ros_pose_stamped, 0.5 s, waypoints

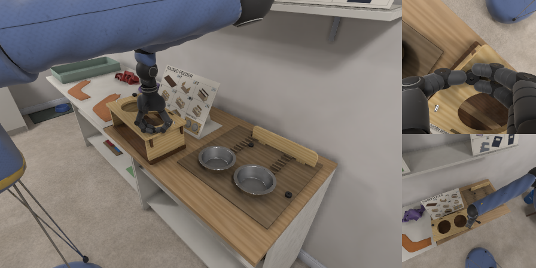R 605 -172 155, 0 0 -100, -43 90 0, 10, tips 0 -16 158, 15 14 159, -15 19 160. Base. Camera 55 -794 685, 68 48 -56, 58 -82 0
pose: {position: {x: 0.6053, y: -0.1718, z: 0.1548}, orientation: {x: -0.219, y: 0.976, z: 0.001, w: 0.000}}
gripper: {position: 0.0095}
thumb: {thumb_x: 0.0000, thumb_y: -0.0157, thumb_z: 0.1575}
index: {index_x: 0.0152, index_y: 0.0136, index_z: 0.1595}
middle: {middle_x: -0.0152, middle_y: 0.0191, middle_z: 0.1597}
base: {forward: 0.0000, left: 0.0000, turn_left: 0.000}

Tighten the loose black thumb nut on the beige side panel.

pose: {position: {x: 0.6038, y: -0.1706, z: 0.1561}, orientation: {x: 0.093, y: 0.996, z: -0.001, w: 0.001}}
gripper: {position: 0.0000}
thumb: {thumb_x: 0.0000, thumb_y: -0.0036, thumb_z: 0.1502}
index: {index_x: 0.0152, index_y: 0.0054, index_z: 0.1542}
middle: {middle_x: -0.0152, middle_y: 0.0067, middle_z: 0.1540}
base: {forward: 0.0001, left: 0.0001, turn_left: 0.000}
